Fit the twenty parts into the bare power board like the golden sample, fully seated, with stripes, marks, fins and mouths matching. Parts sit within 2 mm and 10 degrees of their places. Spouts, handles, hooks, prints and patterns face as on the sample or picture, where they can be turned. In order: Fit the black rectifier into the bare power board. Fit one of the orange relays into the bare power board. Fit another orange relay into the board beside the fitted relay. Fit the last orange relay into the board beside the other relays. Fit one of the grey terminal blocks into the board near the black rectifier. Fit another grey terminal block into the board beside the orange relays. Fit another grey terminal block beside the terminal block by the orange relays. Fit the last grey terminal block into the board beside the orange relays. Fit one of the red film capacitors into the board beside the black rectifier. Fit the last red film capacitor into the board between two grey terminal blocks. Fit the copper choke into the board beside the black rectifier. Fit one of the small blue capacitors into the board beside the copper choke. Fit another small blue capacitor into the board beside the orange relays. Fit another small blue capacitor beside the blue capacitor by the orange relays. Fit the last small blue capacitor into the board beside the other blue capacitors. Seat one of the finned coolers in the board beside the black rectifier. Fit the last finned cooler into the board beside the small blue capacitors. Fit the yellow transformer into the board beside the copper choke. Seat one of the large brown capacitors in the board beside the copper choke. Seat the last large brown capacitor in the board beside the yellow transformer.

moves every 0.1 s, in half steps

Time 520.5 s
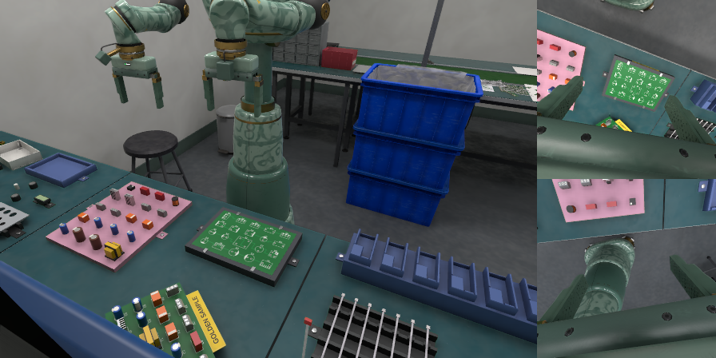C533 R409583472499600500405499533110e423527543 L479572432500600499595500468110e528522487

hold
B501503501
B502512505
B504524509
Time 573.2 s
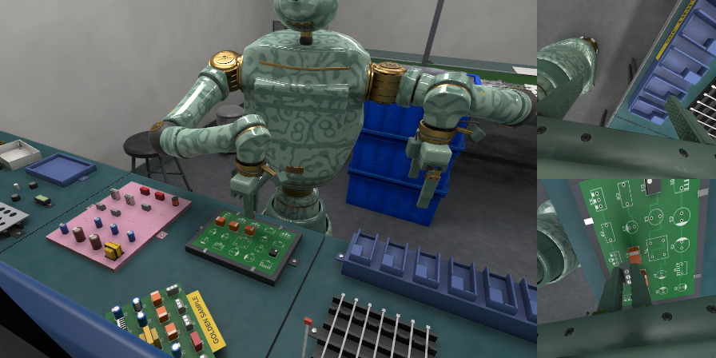C533 R489631408499600501456501410012e432596445 L586605400500600501480501402110e647567434

R598518477500502498500e589516467
R587520479e582518479
R569520485
R546518490
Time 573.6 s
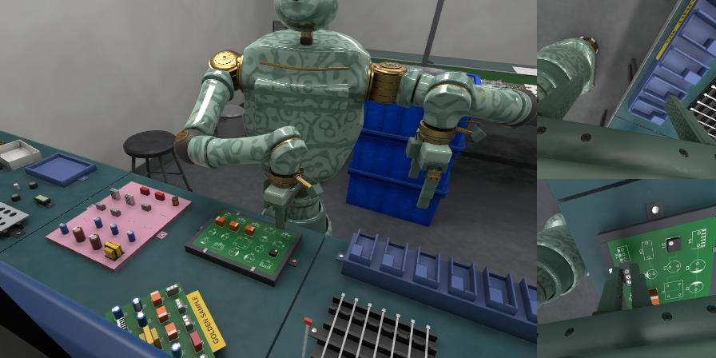C533 R509636403499600502455501411012e450599439 L586605400500600501480501402110e647567434

R521514495
R506508499
R502502500
hold
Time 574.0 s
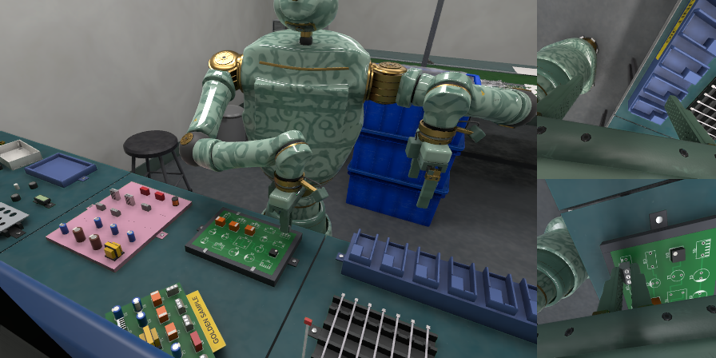C533 R511637402500600501455501411012e453601439 L586605400500600501480501402110e647567434

hold
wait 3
R498500502
hold
hold
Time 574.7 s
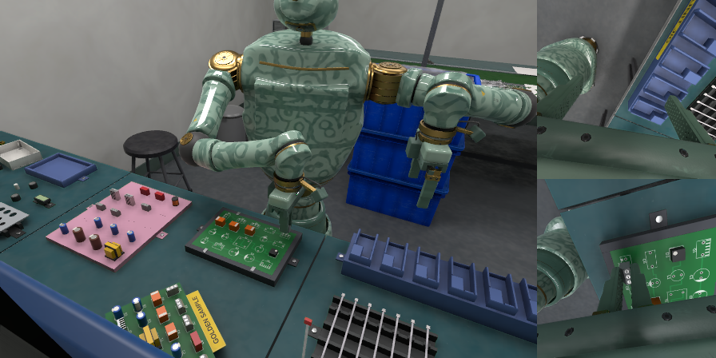C533 R511637402500600501455501411012e453601439 L586605400500600501480501402110e647567434

R500498500
hold
R500500500
R500508502498498500500
R500516502
R500516500
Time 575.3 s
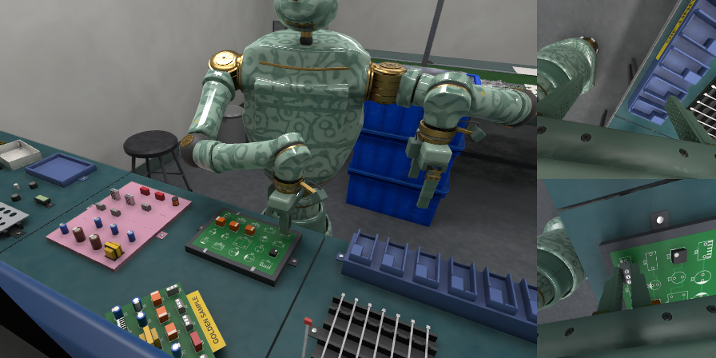C533 R511639403500600501456500410012e453602440 L586605400500600501480501402110e647567434

R500512500
R500512500
R500512502
hold
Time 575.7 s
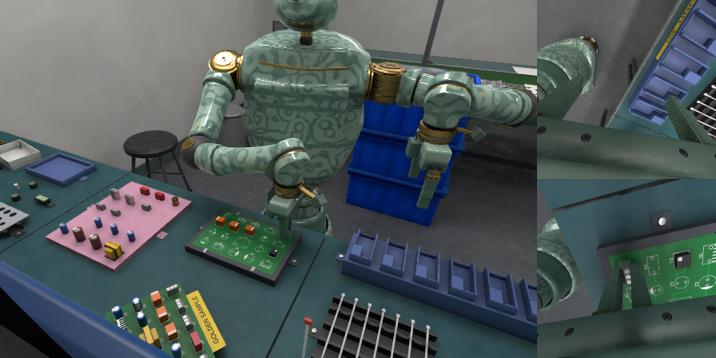C533 R511642402500600500456500410012e454604441 L586605400500600501480501402110e647567434

hold
hold
R500504500500500500510
R500504500500500500507
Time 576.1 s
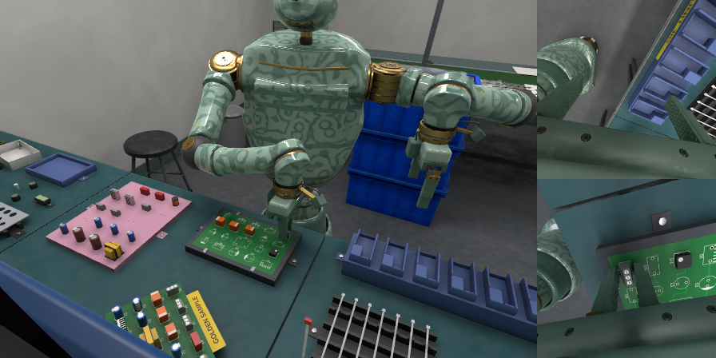C533 R511643402500600500456500410022e454605441 L586605400500600501480501402110e647567434

hold
R500498502
R500492502
R498480502e499490496
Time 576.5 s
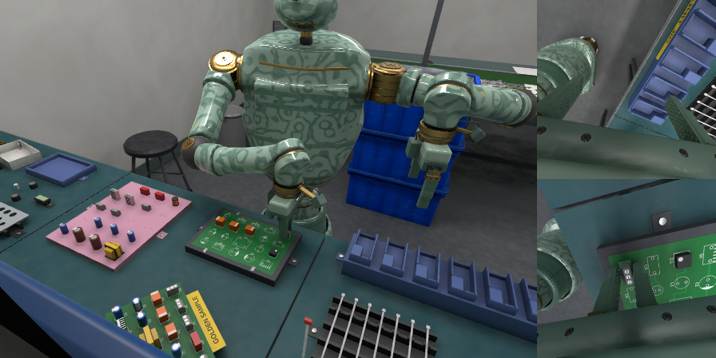C533 R511641402500600500456500410019e453604441 L586605400500600501480501402110e647567434

R487466504e487480492
R473456508
R450460515
R422474522
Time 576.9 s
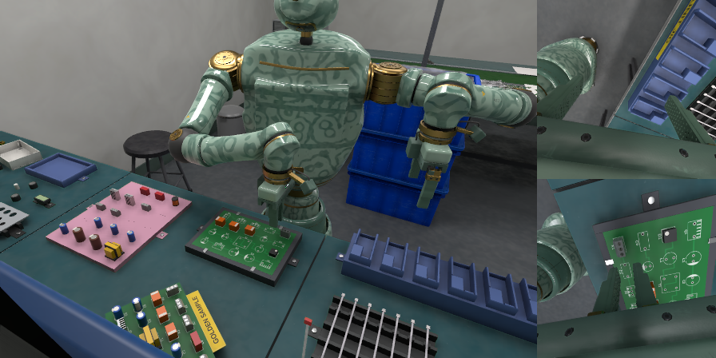C533 R503633405500600500456500410019e446599440 L586605400500600501480501402110e647567434

R406488526e415494531
R397496529e414502543
R395498530502500500506e413502551
R393500532e416500557
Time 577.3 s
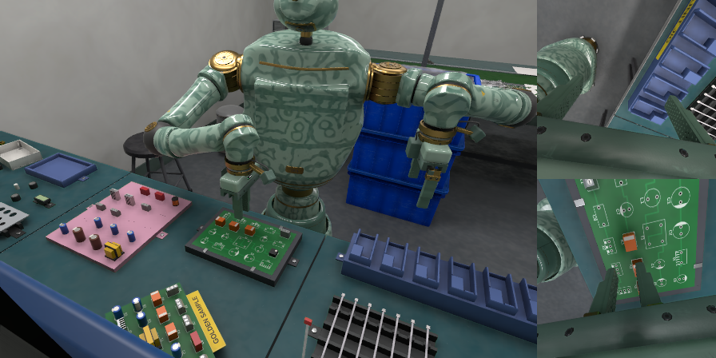C533 R481632411500600500456500410025e427598449 L586605400500600501480501402110e647567434

R393500532e421500564
R393500530e428498569
R393500530e434498572
R393500532e439498577
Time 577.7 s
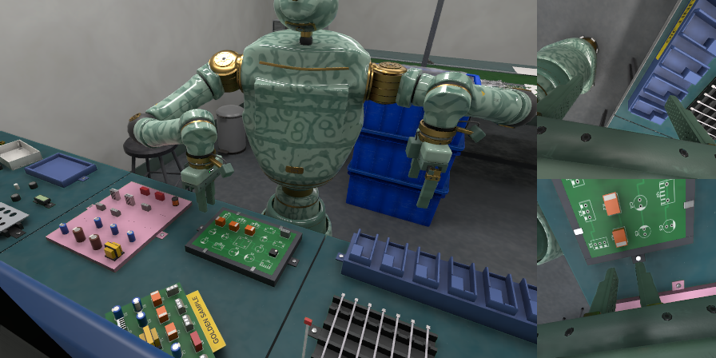C533 R457632418501600500456501410025e411598465 L586605400500600501480501402110e647567434

R393502532e447496578
R393504530e455496579
R393506530e461496578
R393508530e468494576
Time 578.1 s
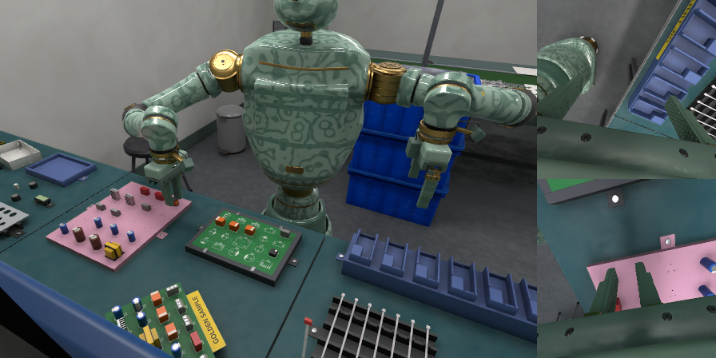C533 R434633425501600501456501410025e400598483 L586605400500600501480501402110e647567434

R399508529e472492571
R409508528502502502500e480490560
R426506523
R452504514
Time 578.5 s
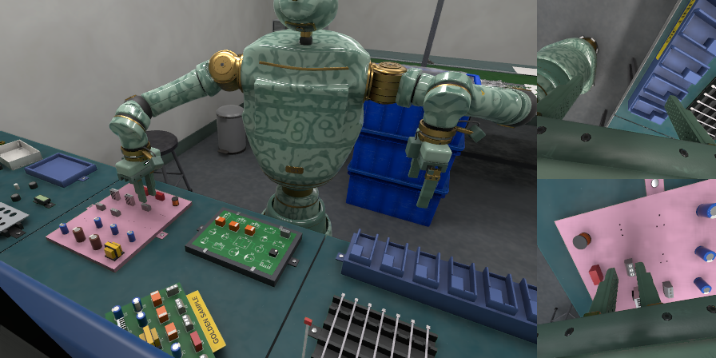C533 R416634430500600501455501411025e396596496 L586605400500600500480500402110e647567434

R475504507
hold
hold
R500498502
hold
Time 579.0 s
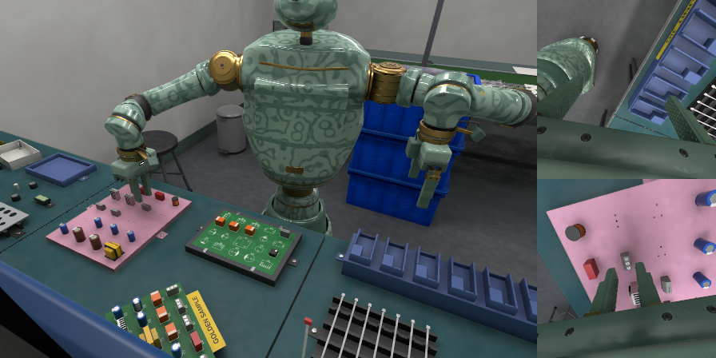C533 R414635431500600501455501411025e395595498 L586605400500600501480501402110e647567434

R502508502
R502526500498498500500
R502534500
R502534500
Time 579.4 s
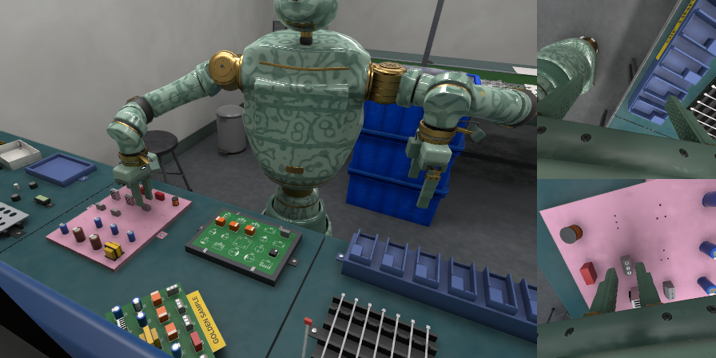C533 R414638431500600501456500410025e396598499 L586605400500600501480501402110e647567434

R502528500
R500516500
R500504500
hold
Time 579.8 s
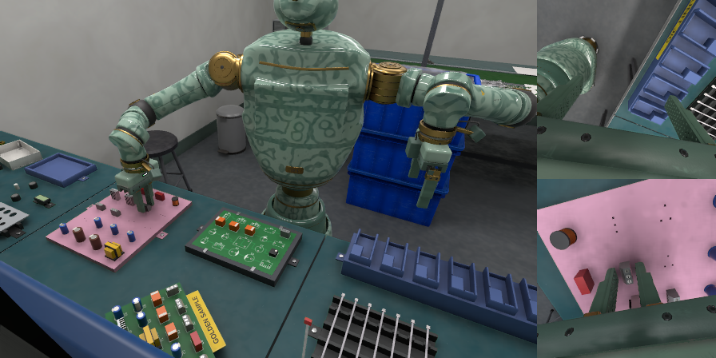C533 R414643431500600500456500410025e397600499 L586605400500600501480501402110e647567434

R500500502500500500483
hold
hold
hold
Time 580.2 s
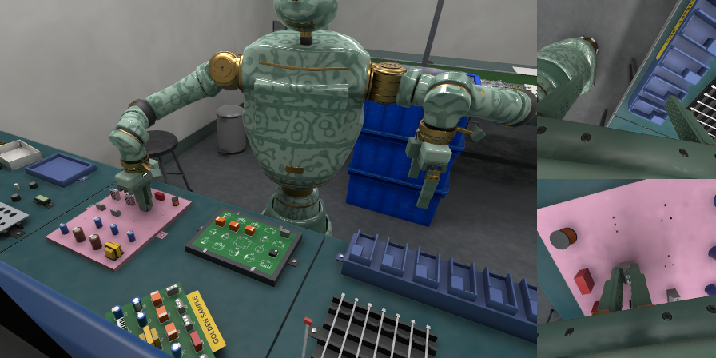C533 R414643431500600500456500410012e397600500 L586605400500600501480501402110e647567434

R500496500
R500486500
R502472500
R512454498
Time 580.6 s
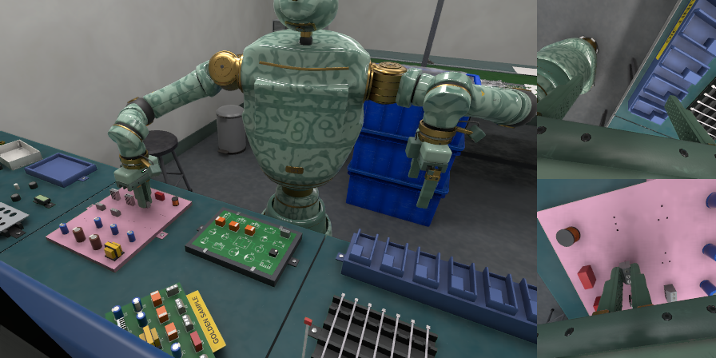C533 R414639431500600500456500410012e396599499 L586605400500600501480501402110e647567434

R527444495
R552448489e501484462
R577460484e509494447
R594478478e519502434
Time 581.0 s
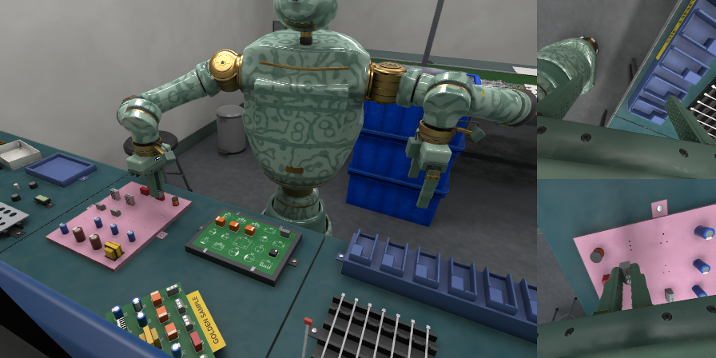C533 R425630428499600500456500410012e396594491 L586605400500600501480501402110e647567434

R602492475e526506427
R608498476e534508424
R608500476e541508423
R606500476e547506421
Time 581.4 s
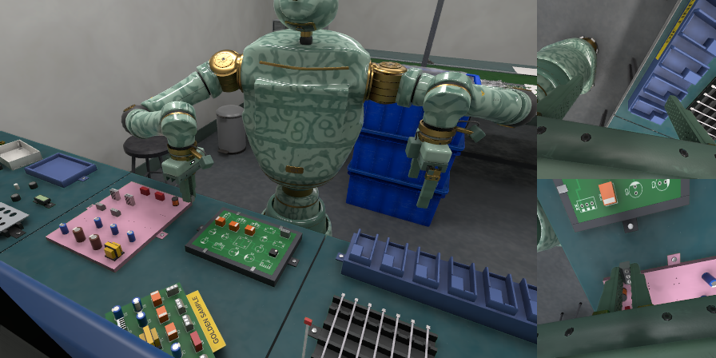C533 R451629422499600501456500410012e404596474 L586605400500600501480501402110e647567434

R606502478e553506422
R606508478e560508427
R606512476e567512432
R606516476e575516437
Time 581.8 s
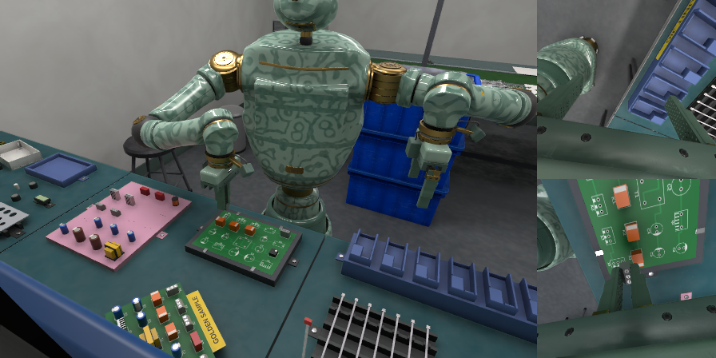C533 R474632416499600501456501410012e417597457 L586605400500600500480501402110e647567434

R600522479e576520447
R583522483500502498500e568520463
R562518486e554518477
R535514493e532516490
